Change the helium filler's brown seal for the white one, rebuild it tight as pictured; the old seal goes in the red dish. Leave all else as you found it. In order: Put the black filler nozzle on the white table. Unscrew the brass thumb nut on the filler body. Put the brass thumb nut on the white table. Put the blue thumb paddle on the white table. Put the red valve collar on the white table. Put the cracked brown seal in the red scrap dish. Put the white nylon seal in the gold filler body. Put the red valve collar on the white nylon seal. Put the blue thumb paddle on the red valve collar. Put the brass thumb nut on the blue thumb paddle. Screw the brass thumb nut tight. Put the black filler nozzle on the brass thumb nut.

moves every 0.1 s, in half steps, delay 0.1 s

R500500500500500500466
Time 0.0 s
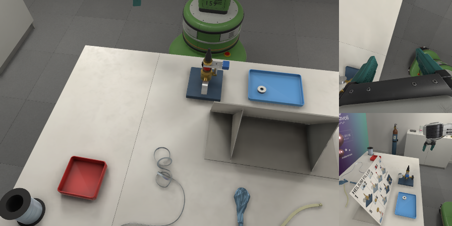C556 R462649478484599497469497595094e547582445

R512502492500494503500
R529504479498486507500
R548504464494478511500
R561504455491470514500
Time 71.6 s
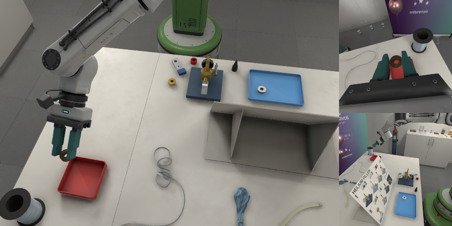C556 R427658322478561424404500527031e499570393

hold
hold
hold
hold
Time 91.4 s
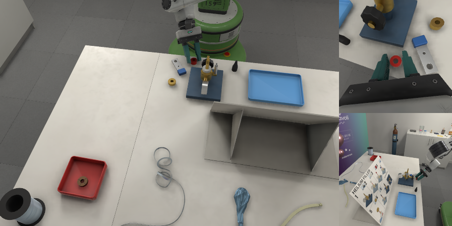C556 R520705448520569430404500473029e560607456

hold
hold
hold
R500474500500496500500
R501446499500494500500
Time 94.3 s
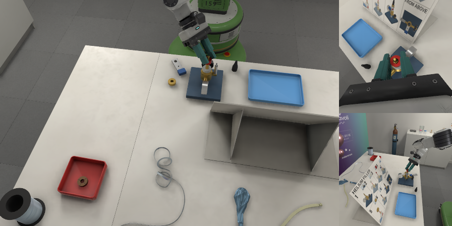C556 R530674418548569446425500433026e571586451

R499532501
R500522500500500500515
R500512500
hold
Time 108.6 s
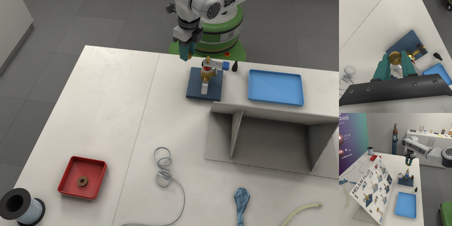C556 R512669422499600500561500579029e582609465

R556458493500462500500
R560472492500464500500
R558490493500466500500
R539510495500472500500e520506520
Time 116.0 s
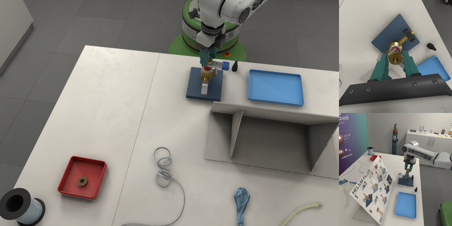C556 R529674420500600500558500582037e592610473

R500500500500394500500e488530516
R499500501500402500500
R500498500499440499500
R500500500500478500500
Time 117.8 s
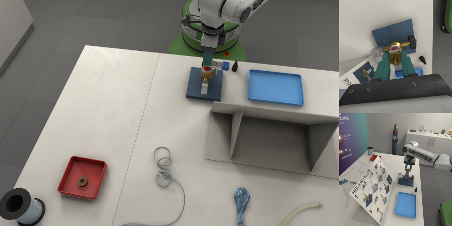C556 R529675420500600500535500594029e591613475

R500500500500604500500
R499500501500604500500e508468485
R499500501500604500500
R499500501500604500500
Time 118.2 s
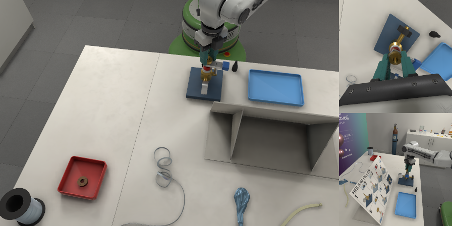C556 R529675420500600500591500542029e593606471

R500500500500604500500e506470486
R500500500500606500500
R499500501500606500500
R499500501500604500500e502472487
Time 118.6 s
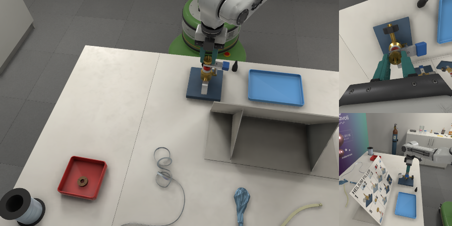C556 R529675420500600501594500466029e594600468

R499500501500604500500
R499500501500604500500
R499500501500604500500e502474490
R499500501500604500500
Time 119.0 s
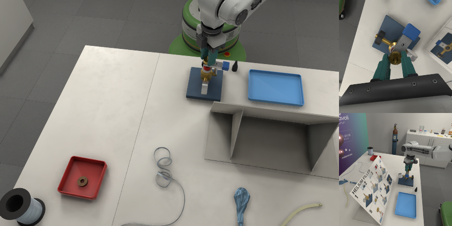C556 R529675420501600500543500410029e594594465

R499500501500604500500
R499500501500606500500
R499500501500606500500e496480490
R499500501500604500500
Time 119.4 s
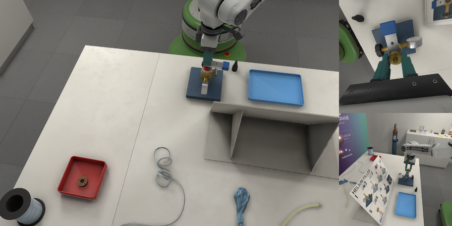C556 R529675420501600500467500406029e594590463

R499500501500604500500
R499500501500604500500e499480493
R499500501500604500500
R499500501500606500500
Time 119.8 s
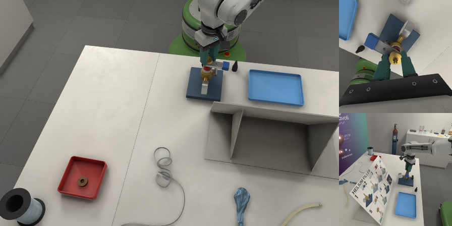C556 R529675420500600500410500456029e593586462

R499500501500606500500e497486494
R499500501500604500500
R499500501500596500510
R499500501500562500508
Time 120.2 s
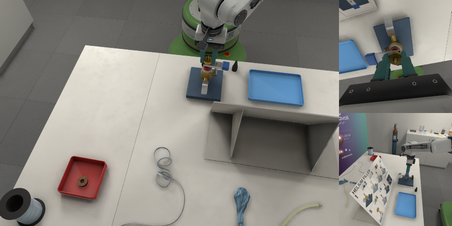C556 R529675420500600500405500531029e593583460

hold
hold
hold
hold
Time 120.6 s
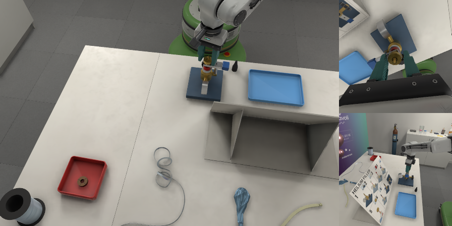C556 R528675420500600500412500548037e592582460

R501498499500492500500
R501498499500456500500e500498500
R500498500500418500500
R500500500500400500500
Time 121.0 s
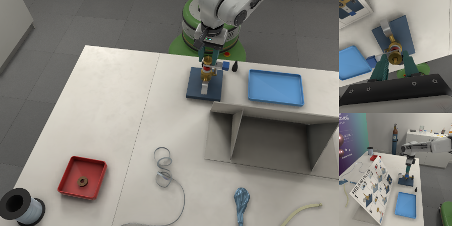C556 R529675420500600500404500528037e593582460

R501500501500396500500e503516506
R501500501500394500500
R500498500500394500500e501512504
R500500500500394500500
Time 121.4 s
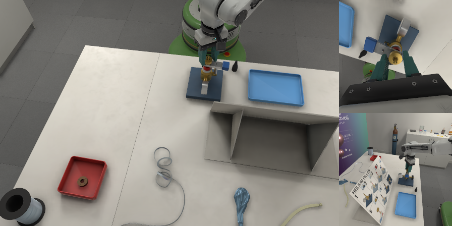C556 R529675420500600500412500452037e593586462

R500500500500396500500
R499500501500396500500e503512506
R500500500500394500500
R500498500500394500500
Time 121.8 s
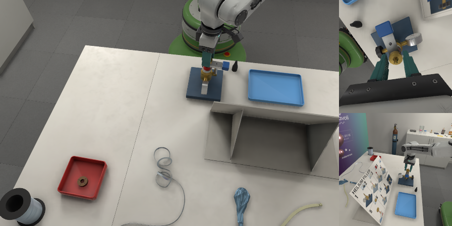C556 R529675420500600500472500404037e594589463

R501498501500396500500
R499500501500396500500e498520507
R499500501500396500500
R500500500500396500500e500520508
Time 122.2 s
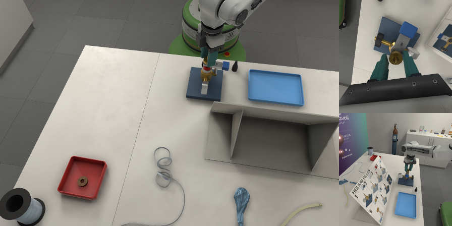C556 R529675420500600500548500412037e594593465

R501500501500394500500
R500498500500394500500
R499498501501396501500e497524511
R500500500500396500500
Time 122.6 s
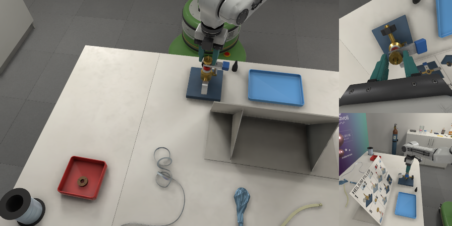C556 R529675420500600500596500472037e594599468

R500500500500394500500
R499500501500394500500e495528512
R500500500500396500500
R500500500500396500500e494528514
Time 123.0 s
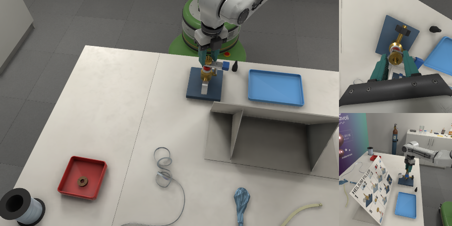C556 R529675420500600500588500548037e593605471

R501500501500394500500
R500498500500394500500e492530515
R500500500500396500500
R500500500500396500500
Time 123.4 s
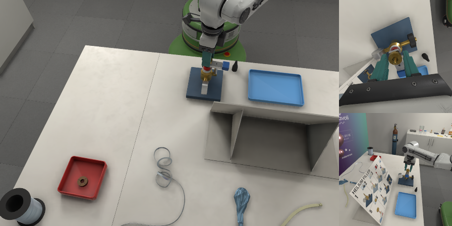C556 R529675420500600500528500596037e592611474

R500500500500402500500e486530515
R500500500500438500500
hold
hold
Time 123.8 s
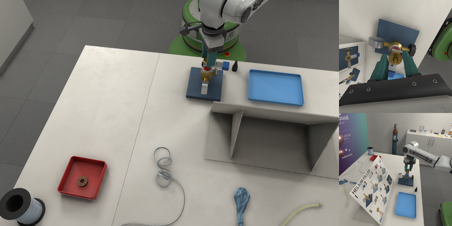C556 R529675420499600500472500596037e589617477

R500498500500500500463
hold
hold
hold
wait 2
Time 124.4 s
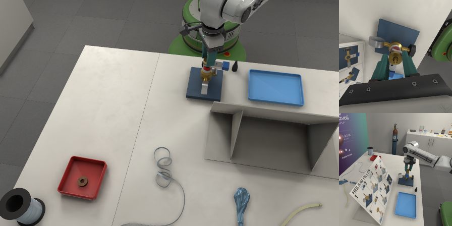C556 R529675420499600500472500596030e589617477

hold
hold
R499500501500544500500
R499500501500588500500e512470484
R499500501500604500500
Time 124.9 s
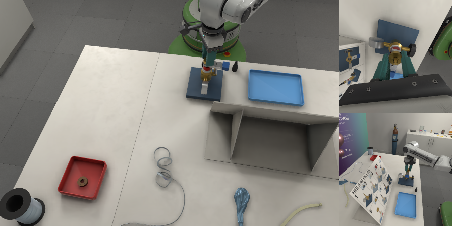C556 R529675420500600500484500599029e590616476

R500500500500606500500e512464481
R499500501500606500500
R499500501500604500500
R499500501500604500500e508466485
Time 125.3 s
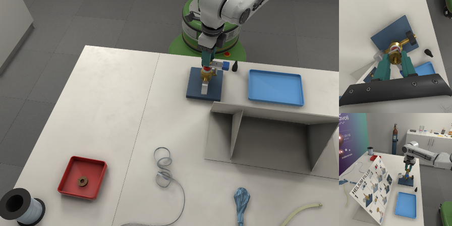C556 R529675420500600500558500581029e592609472

R499500501500606500500
R499500501500606500500
R499500501500606500500e506470486
R499500501500606500500
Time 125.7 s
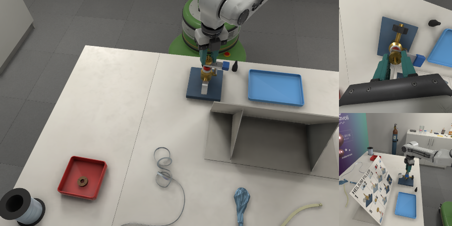C556 R529675420500600501599500516029e593603469

R499500501500604500500
R499500501500604500500e503474489
R499500501500606500500
R499500501500606500500
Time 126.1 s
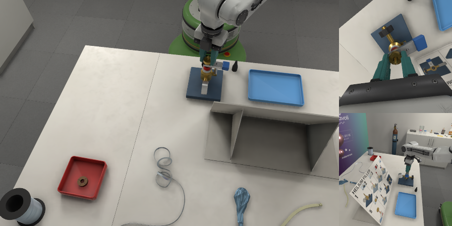C556 R529675420500600500581500442029e594597466

R499500501500606500500e500476492
R499500501500604500500
R499500501500604500500e499476490
R499500501500606500500
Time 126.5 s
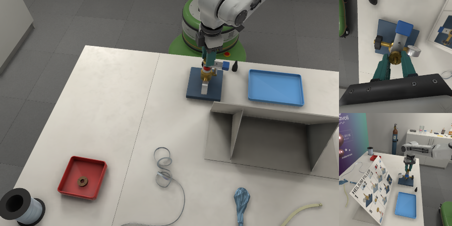C556 R529675420501600500516500401029e594592464

R499500501500606500500
R499500501500606500500e499482493
R499500501500606500500
R499500501500604500500
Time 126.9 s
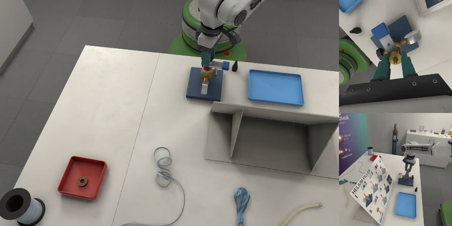C556 R529675420501600500442500419029e593587462

R499500501500604500500e495484491
R499500501500606500500
R499500501500606500500
R499500501500606500500e497484494
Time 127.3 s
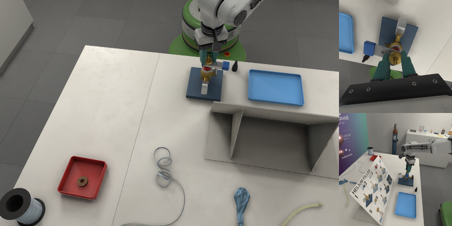C556 R529675420500600499401500484029e593584461

R499500501500598500510
R499500501500562500508
hold
hold
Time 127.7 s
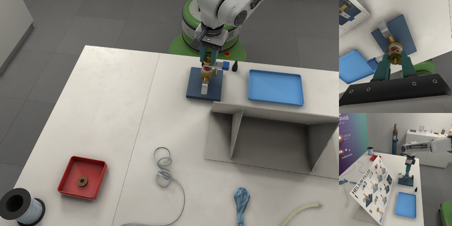C556 R529675420500600499412500547029e592582460

hold
hold
R501498499500492500500
R501498499500456500500
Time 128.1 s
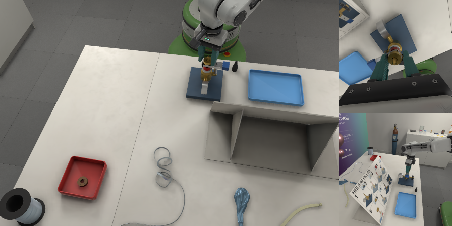C556 R528675420500600500413500549037e592582460

R501498499500418500500e503506503
R500500500500400500500
R500500500500396500500
R501500501500394500500e503512506
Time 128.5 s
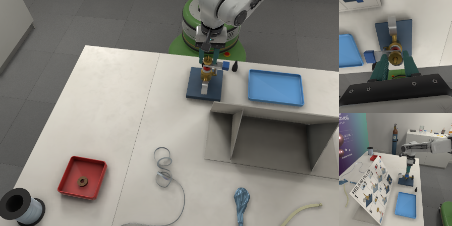C556 R529675420500600500400500500037e593583461

R500498500500394500500
R500498500500394500500
R500500500500396500500e503514506
R499500501500396500500
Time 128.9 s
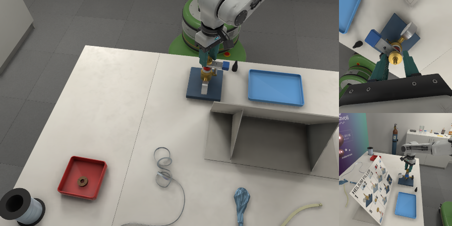C556 R529675420500600500430500429037e593587462

R499500501500394500500
R501500501500394500500e501518507
R500498500500396500500
R500500500500396500500
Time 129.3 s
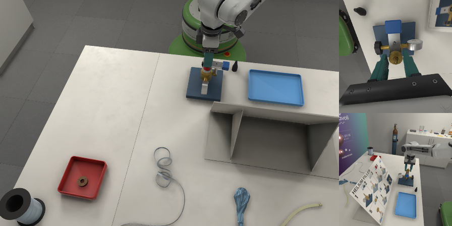C556 R529675420500600500501500400037e594591464

R499500501500394500500e500520508
R500500500500394500500
R500498500500396500500
R501500501500396500500e499524511
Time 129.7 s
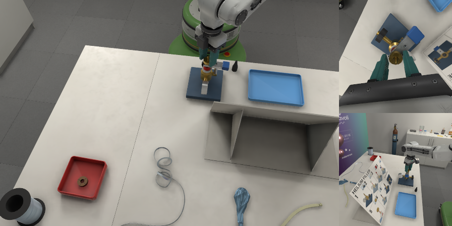C556 R529675420500600500571500430037e594595466

R500500500500396500500
R500500500500396500500
R499500501501394501500e498526513
R499498501500394500500
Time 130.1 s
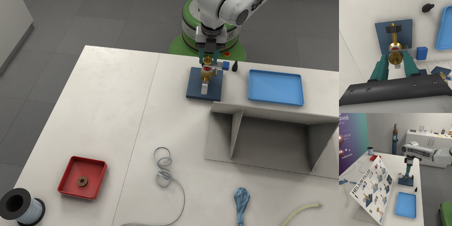C556 R529675420500600500600500500037e594601469

R500498500500396500500
R500500500500396500500e495528515
R500500500500394500500
R500500500500394500500
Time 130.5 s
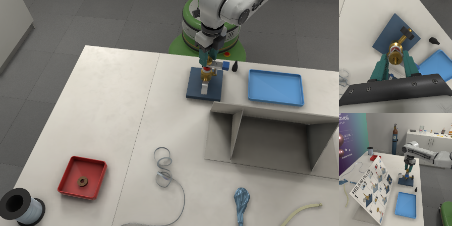C556 R529675420500600500571500571037e593607472

R501500501500396500500e491532516
R500498500500396500500
R500500500500402500500
R500500500500438500500e492518509
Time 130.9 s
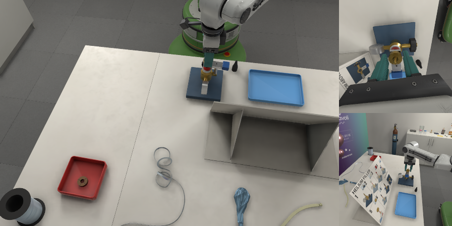C556 R529675420499600500500500600037e590614475

hold
hold
R499500501500500500463
hold
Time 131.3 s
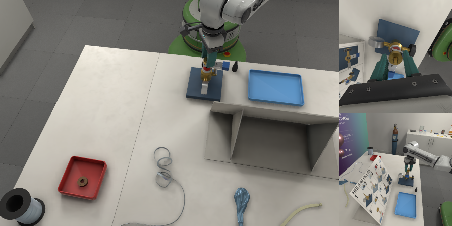C556 R529675420499600500472500596037e589617477

hold
hold
hold
hold
hold
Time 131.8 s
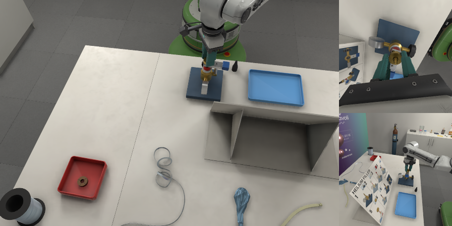C556 R529675420499600500472500596029e589617477

hold
R500500500500544500500
R499500501500588500500e512470484
R499500501500604500500
R499500501500604500500
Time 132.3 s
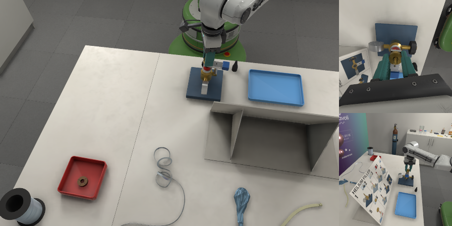C556 R529675420499600500504500600029e591614475

R500500500500606500500e509466484
R500500500500606500500
R499500501500606500500e509466484
R499500501500604500500
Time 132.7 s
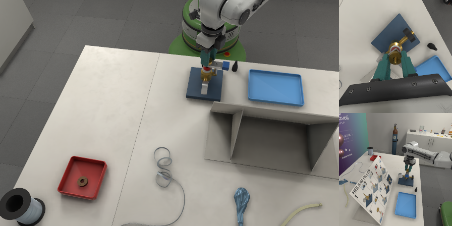C556 R529675420500600501573500568029e593607472

R499500501500604500500
R499500501500606500500e504470486
R499500501500606500500
R499500501499606501500
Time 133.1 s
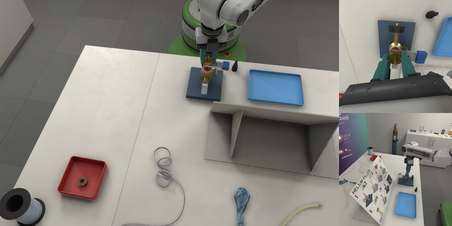C556 R529675420500600501600500496029e594600468

R499500501499606501500e503472489
R499500501500604500500
R499500501500604500500
R499500501500606500500
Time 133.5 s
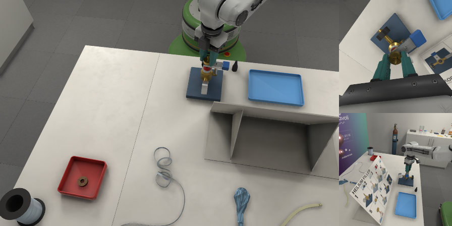C556 R529675420500600500568500427029e594595465

R499500501500606500500e498476489
R499500501500606500500
R499500501500606500500
R499500501500604500500e498480491
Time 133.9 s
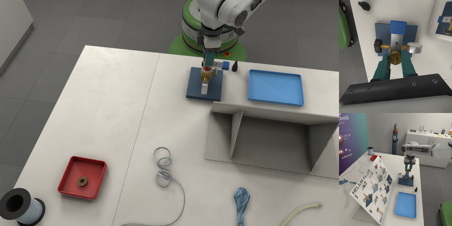C556 R529676420500600500496500400029e594590463

R499500501500604500500
R499500501500606500500
R499500501500606500500e499480493
R499500501500606500500
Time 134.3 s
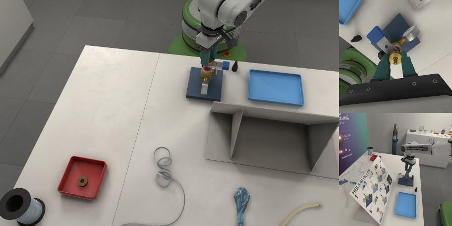C556 R529676420500600500427500432029e593587462

R499500501500606500500
R499500501500604500500e497486494
R499500501500604500500
R499500501500598500510
